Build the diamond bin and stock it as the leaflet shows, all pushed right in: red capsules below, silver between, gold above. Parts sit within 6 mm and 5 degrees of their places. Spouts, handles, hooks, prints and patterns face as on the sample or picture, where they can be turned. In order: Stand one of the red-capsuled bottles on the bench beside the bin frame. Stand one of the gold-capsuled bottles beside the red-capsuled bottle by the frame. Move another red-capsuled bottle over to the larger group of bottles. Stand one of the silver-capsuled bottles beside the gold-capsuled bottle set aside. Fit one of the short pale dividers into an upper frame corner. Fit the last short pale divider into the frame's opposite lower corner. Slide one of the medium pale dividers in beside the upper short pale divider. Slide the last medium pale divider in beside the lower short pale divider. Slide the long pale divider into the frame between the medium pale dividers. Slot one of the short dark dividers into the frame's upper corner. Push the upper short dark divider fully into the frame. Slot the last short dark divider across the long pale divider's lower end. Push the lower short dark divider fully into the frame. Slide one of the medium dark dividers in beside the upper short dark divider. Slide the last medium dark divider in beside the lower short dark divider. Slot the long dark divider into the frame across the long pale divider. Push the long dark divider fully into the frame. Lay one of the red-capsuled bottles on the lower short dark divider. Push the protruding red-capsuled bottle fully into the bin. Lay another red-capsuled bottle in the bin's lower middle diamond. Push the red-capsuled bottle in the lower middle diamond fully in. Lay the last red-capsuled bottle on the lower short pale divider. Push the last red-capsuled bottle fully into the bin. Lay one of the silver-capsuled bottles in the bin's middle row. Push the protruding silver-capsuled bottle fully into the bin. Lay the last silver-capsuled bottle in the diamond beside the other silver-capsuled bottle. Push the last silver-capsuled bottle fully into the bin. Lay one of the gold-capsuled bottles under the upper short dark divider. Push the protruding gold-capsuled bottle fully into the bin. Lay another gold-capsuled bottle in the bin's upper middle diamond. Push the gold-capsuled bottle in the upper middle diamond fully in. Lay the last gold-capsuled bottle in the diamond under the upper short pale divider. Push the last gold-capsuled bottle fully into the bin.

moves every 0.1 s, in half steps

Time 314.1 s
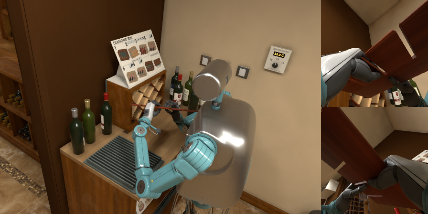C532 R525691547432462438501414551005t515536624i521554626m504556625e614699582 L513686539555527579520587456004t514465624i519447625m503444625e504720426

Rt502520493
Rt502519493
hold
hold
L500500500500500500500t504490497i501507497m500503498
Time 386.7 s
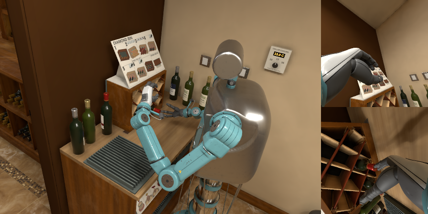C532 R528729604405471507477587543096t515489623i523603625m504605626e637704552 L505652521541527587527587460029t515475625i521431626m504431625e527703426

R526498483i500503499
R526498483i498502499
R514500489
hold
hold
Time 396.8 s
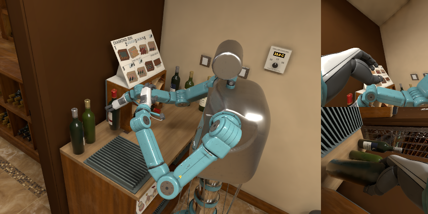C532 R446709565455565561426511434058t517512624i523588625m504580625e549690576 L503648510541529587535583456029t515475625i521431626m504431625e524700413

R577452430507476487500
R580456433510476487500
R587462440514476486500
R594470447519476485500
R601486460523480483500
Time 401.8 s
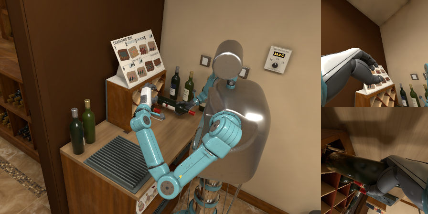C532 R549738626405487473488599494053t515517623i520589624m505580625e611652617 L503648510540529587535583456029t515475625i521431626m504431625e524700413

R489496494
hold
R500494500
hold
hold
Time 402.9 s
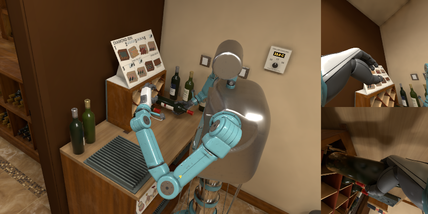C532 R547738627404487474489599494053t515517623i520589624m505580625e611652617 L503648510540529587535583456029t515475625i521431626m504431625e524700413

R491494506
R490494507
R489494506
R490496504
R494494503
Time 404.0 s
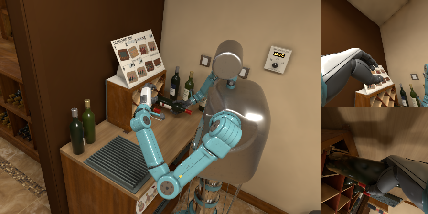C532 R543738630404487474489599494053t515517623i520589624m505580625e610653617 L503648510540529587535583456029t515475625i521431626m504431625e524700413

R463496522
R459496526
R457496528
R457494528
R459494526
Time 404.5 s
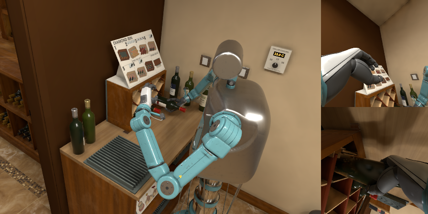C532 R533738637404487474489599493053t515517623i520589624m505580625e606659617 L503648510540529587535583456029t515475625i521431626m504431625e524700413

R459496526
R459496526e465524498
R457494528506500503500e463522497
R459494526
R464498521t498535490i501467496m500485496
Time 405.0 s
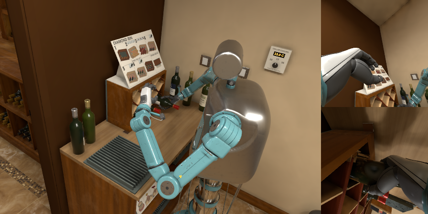C532 R521738644405487473488599494053t515517623i520589624m505580625e597666615 L503648510540529587535583456029t515475625i521431626m504431625e524700413

R476494515
hold
Ri500470496
hold
R500498500500500500500t499532492i500472498m501487497
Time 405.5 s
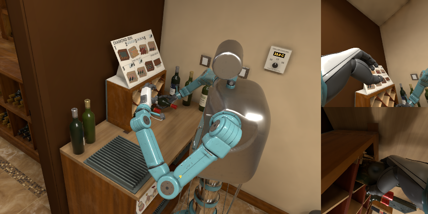C532 R518738646404487473488599494052t514517623i521589624m504580625e594668615 L503648510540529587535583456029t515475625i521431626m504431625e524700413

Rt499514498i500487501m500494499
Rt500499500i500499500m500499500
Rt500498500i500500501m500501500
Rt500498500i501500500m500501500
Rt500498500i500499501m500502500
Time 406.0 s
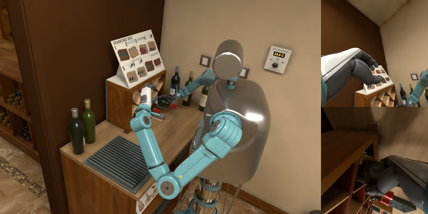C532 R518738646404487473488599494058t515515623i521594624m504582626e594668614 L503648510540529587535583456029t515475625i521431626m504431625e524700413

Rt500496500i500500501m500503499
Rt500488501i500504501m500509500
Rt500483501i500506501m501516499
Rt500481501i499510499m501519500
Rt501484499i499507498m500514500
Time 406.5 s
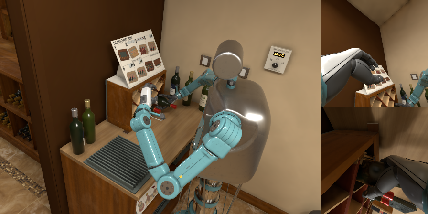C532 R518738646405487473488599494089t514498625i522606624m504598625e594668614 L503648510540529587535583456029t515475625i521431626m504431625e524700413

hold
Ri499498500m500502500
Ri499496502
Ri499494502
Ri500492503
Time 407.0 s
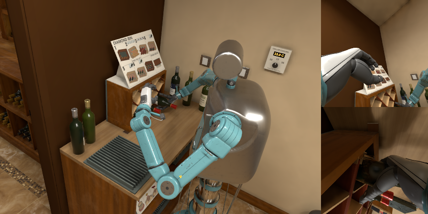C532 R518738646405487473488599494096t515489623i521609623m504605625e594668614 L503648510540529587535583456029t515475625i521431626m504431625e524700413

Ri500490503
Ri500491502
Ri500491502
Ri499492502
Ri499492502
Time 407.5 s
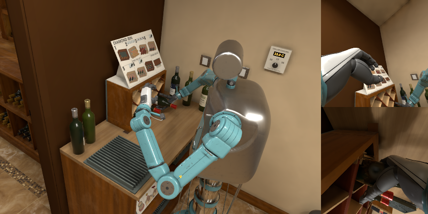C532 R518738646405487473488599494096t515489623i521600625m504605625e594668614 L503648510540529587535583456029t515475625i521431626m504431625e524700413

Ri499491502
hold
Ri500493502
Ri500493502
hold
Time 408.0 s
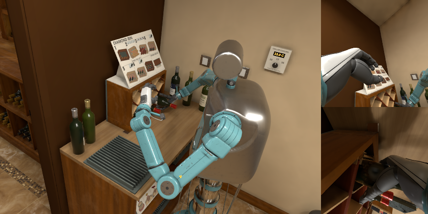C532 R518738646405487473488599494096t515489623i520597626m504605625e594668614 L503648510540529587535583456029t515475625i521431626m504431625e524700413

Ri500494501
hold
Ri500496501
hold
hold
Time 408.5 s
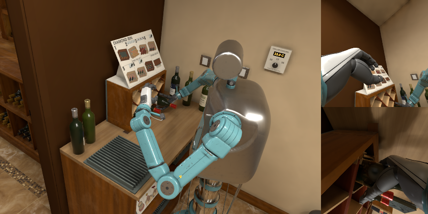C532 R518738646404487473488599494096t515489623i520597626m504605625e594668614 L503648510540529587535583456029t515475625i521431626m504431625e524700413

Ri501495501
Ri501496501
hold
Ri500497500
Ri500497500
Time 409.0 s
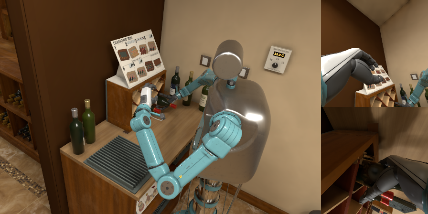C532 R518738646404487473488599494096t515489623i522597626m504605625e594668614 L503648510540529587535583456029t515475625i521431626m504431625e524700413

hold
Ri499497501
Ri499496501
Ri499495501
Ri499494501
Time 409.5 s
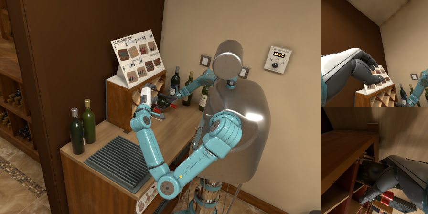C532 R518738646404487473488599494096t515489623i521598626m504605625e594668614 L503648510540529587535583456029t515475625i521431626m504431625e524700413

hold
Ri499494501
hold
Ri500493502
Ri500493502
hold
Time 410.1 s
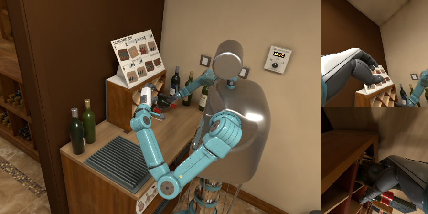C532 R518738646405487473488599494096t515489623i521596627m504605625e594668614 L503648510540529587535583456029t515475625i521431626m504431625e524700413

Ri500494501
hold
Ri500496501
hold
hold
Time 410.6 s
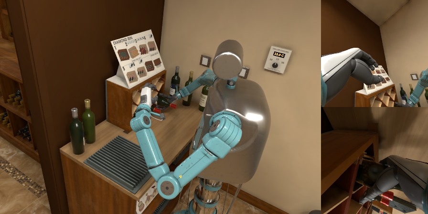C532 R518738646404487473488599494096t515489623i521597627m504605625e594668614 L503648510540529587535583456029t515475625i521431626m504431625e524700413

Ri499495501
R500498500i499496501
R501500501i500496500
R503502503i500497500
R503502506e487500498
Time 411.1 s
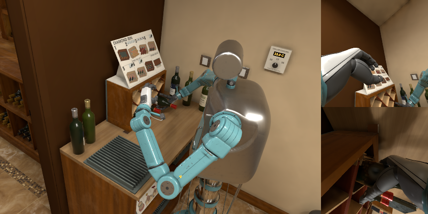C532 R519739646405487473488599494096t515489623i521597626m504605625e593669614 L503648510540529587535583456029t515475625i521431626m504431625e524700413

R503502506
R503502506i500495501
R504502504
hold
R518502499i501496501
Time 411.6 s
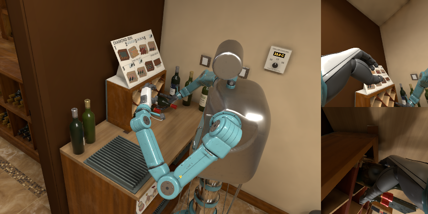C532 R519739647405487473488599494096t515489623i520595626m504605625e591670614 L503648509540529587535583456029t515475625i521431626m504431625e524700413

R540502495
R564502488
R579502484500502500500i500498501
R589498477500508503500i499498500
R594492470500514506500
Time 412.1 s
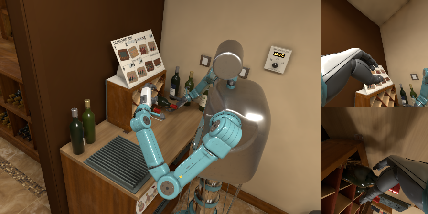C532 R539739643404486478486599495095t515489623i521592627m504605625e603663616 L503648509541529587534583456029t515475625i521431626m504431625e524700413

R597488464497520508500i500510498
R598484460496524510500i500513498
R590478457497528511500i500511498
R577474459498530513500
R551472458497530514500i500501500
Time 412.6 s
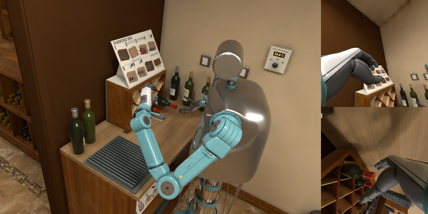C532 R562733633403476503476597497096t515489623i521605624m504605625e613651617 L503648509540529587535583456029t515475625i521431626m504431625e524700413

R523472458497528514500
R503474463497524511500
R498478472498518507500
R496488482499512504500
hold
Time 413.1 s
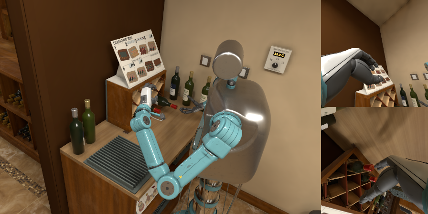C532 R564728626407469521469595500096t515489623i521603625m504605625e614648617 L503648509540529587535583456029t515475625i521431626m504431625e524700413

hold
R499500501
hold
hold
R487498507
R473498515
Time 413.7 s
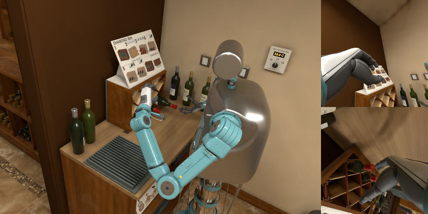C532 R562727627407469521468595500096t515489623i521603625m504605625e614648617 L503648509540529587534583456029t515475625i521431626m504431625e524700413

R463500522
R457500528
R453498532
R443496536i503503499
R447498535
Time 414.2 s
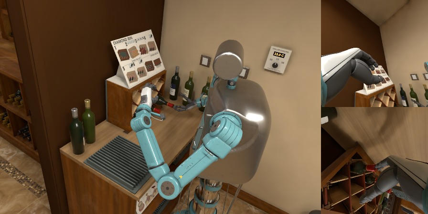C532 R551728634407471520470595499096t515489623i519604625m504605625e613647618 L504648509540529587534583456029t515475625i521431626m504431625e524700413

R456498529
R466496522i504501500
R473496515
R481496513
R490498507i504501500
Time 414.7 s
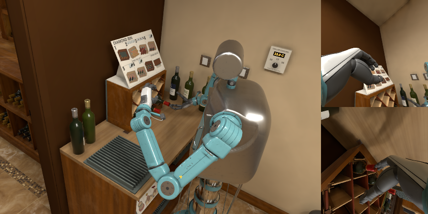C532 R545728638407471520470595499096t515489623i520605624m504605625e612649618 L504648509540529587534583456029t515475625i521431626m504431625e524700413

R503498497
R517498489
R528500483i501499500
R526498483i498499500
R514500489
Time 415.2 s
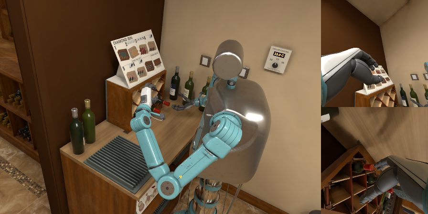C532 R550727635407469521469595500096t515489623i523604625m504605625e613648618 L503648509540529587534583456029t515475625i521431626m504431625e524700413

Ri498500500
hold
R500500500
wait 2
R518490493496502501500t500503501i500498501m500497500
R534478486491504503500
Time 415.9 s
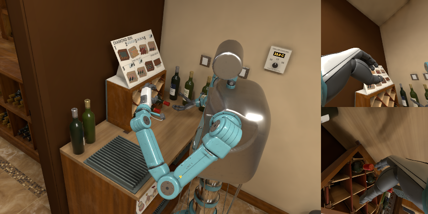C532 R552727634407469521468595499096t515489624i521604625m504605625e613647618 L503648509540529587535583456029t515475625i521431626m504431625e524700413

R533456493483510505500
R521436507473516507500
R515426516469516508500
R514424517467516509500
R514424517467518509500
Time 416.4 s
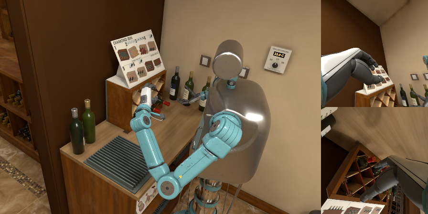C532 R558710637413471541461590481096t516492624i521602625m504602625e616630616 L503648509540529587535583456029t515475625i521431626m504431625e524700413

R514424517469518508500
R513426519470518510500
R511428520470518510500e513428470
R510432524472520511500
R508438528472524511500
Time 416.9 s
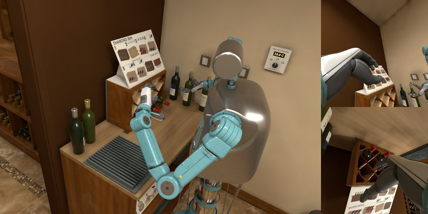C532 R562691643425480563449579465096t516492624i521602625m504602625e619609609 L503648509540529587534583456029t515475625i521431626m504431625e524700413

R504446533474526511500
R500450534477526511500
R497458537479528512500
R497464540481530513500
R494472542484532513500
